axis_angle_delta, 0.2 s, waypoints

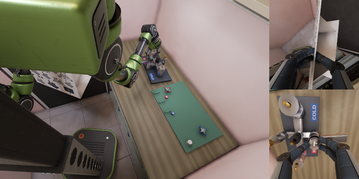R 603 -471 998, -3 3 -100, -39 92 3, 21, tips 0 -20 145, 12 19 146, -12 18 146. L 406 223 1072, -4 29 -96, 94 -32 -13, 0, tips 0 7 144, 12 -6 146, -12 -7 146. Base. Camera -175 -321 1671, 56 -4 -82, 5 -100 8

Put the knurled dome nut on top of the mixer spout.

right position: -0.1 0.0 -0.2; rotation: -0.05 -0.03 -1.00 7.9; gripper: 0.7; thumb: 0.0 1.4 -0.6; index: 0.0 -1.2 -0.4; middle: 0.0 -1.3 -0.5
left position: 0.0 0.0 0.1; rotation: -0.23 -0.97 0.00 0.1; thumb: 0.0 -2.5 -1.5; index: 0.0 2.2 -1.3; middle: 0.0 2.3 -1.3
base: 0.0 0.0 0.0
